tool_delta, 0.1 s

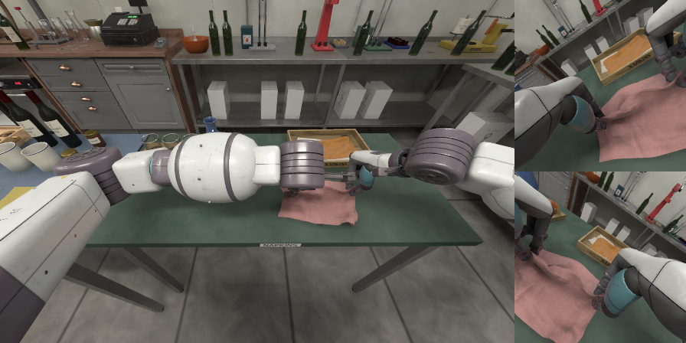R 296 449 373, -6 100 0, -10 -1 99, 0, tips 22 35 152, 27 54 152, 9 56 78. L 110 456 361, 5 100 1, 2 1 -100, 0, tips 21 -50 154, 25 -68 156, 9 -56 79. Base. Head 0 46. Camera 1334, 0 72 70, 100 0 0

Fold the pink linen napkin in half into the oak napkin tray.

R501500494501499510501t500509498i501495498m500500500 L502500490499500500500t502483494i503518494m500500500 B500500500
